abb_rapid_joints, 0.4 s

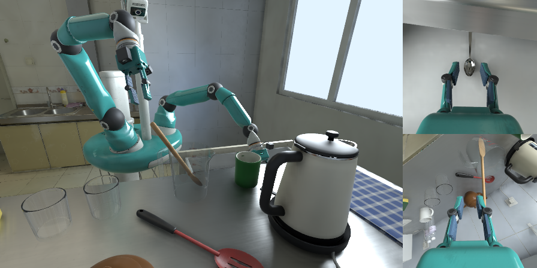R joints -7 -10 100 139 -66 -100, 435 -354 426, 48 -26 -84, 84 41 36, 28. L joints -4 66 67 30 15 111, 736 34 42, 54 -44 -72, -64 -77 0, 46. Torso joints 511. Camera 859 -737 525, -48 80 -36, 86 51 1
T_ROB_R: MoveAbsJ [-7.4,-9.7,100.0,139.5,-65.7,-99.7], vmax, fine, tool0;
T_ROB_R: g_MoveTo 27.7;
T_ROB_L: MoveAbsJ [-4.1,66.3,67.4,30.4,14.8,111.3], vmax, fine, tool0;
T_ROB_L: g_MoveTo 45.5;
Set_torso [511.1];

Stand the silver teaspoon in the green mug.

T_ROB_L: MoveAbsJ [-3.8,70.9,62.0,29.8,15.8,111.5], vmax, fine, tool0;
